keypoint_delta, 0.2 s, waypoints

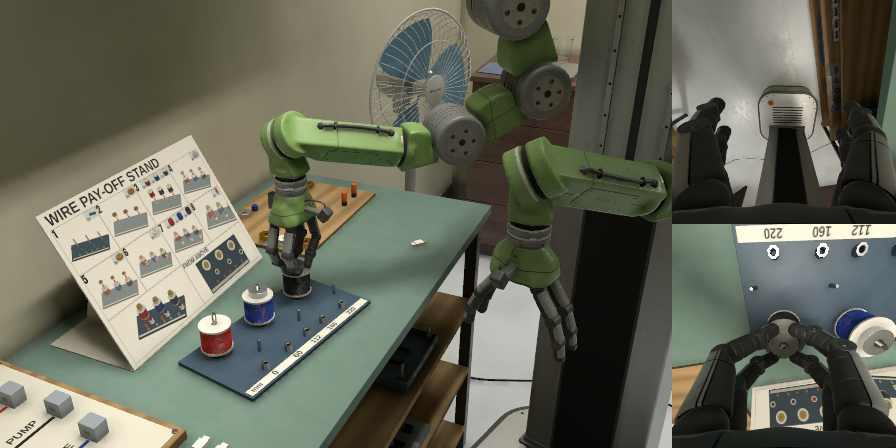R -96 667 1172, 0 100 0, -58 0 -81, 9, tips 19 -12 146, 18 13 146, -18 14 146, -18 -14 146. L 256 617 872, 0 100 0, -74 0 67, 126, tips 18 74 147, 18 -74 147, -18 -74 147, -18 74 147. Base. Camera 748, -1 45 89, 100 3 0

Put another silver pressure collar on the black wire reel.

R500501500505501508495501494t500494500i500506500m500506500r500494500 L500500500499500500499500500 B500500500
